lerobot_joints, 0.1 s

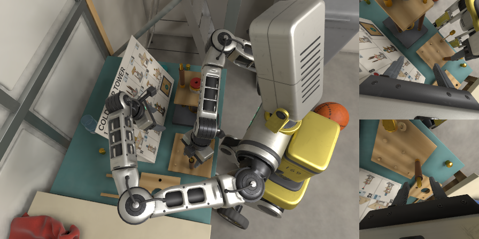R joints 109 -15 -95 102 -85 67 -132, 240 187 147, 9 24 -97, -94 34 0, 52. L joints 105 47 -94 94 -52 89 -74, 414 144 227, -25 -39 -88, -84 55 0, 76. Torso joints 284. Base. Camera 112 405 971, 28 -36 -89, -85 -53 -5
{"right_j1.pos": 109.1, "right_j2.pos": -14.5, "right_j3.pos": -95.1, "right_j4.pos": 102.2, "right_j5.pos": -85.0, "right_j6.pos": 66.6, "right_j7.pos": -132.2, "right_grip.pos": 47, "left_j1.pos": 105.3, "left_j2.pos": 46.6, "left_j3.pos": -93.7, "left_j4.pos": 94.4, "left_j5.pos": -52.2, "left_j6.pos": 88.9, "left_j7.pos": -73.6, "left_grip.pos": 69, "t1.pos": 284.4, "forward.pos": 0.0, "left.pos": 0.0, "turn_left.pos": 0.0}

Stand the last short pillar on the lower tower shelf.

{"right_j1.pos": 106.4, "right_j2.pos": -15.7, "right_j3.pos": -100.0, "right_j4.pos": 102.9, "right_j5.pos": -89.5, "right_j6.pos": 62.6, "right_j7.pos": -129.9, "right_grip.pos": 47, "left_j1.pos": 105.3, "left_j2.pos": 46.6, "left_j3.pos": -93.8, "left_j4.pos": 94.5, "left_j5.pos": -52.2, "left_j6.pos": 88.8, "left_j7.pos": -73.7, "left_grip.pos": 69, "t1.pos": 285.2, "forward.pos": -0.3, "left.pos": 0.0, "turn_left.pos": 0.0}
